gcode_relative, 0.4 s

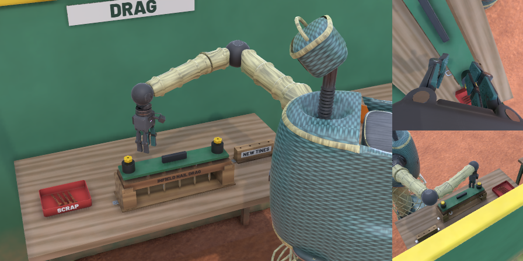R 736 -180 1017, -2 0 -100, 13 99 0, 48. Camera 27 1431 2116, 25 -82 -51, -96 -29 0

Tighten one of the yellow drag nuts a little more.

G91 G1 X57.4 Y44.2 Z-22.5 A0.2 B-0.2 C24.8 S48.0
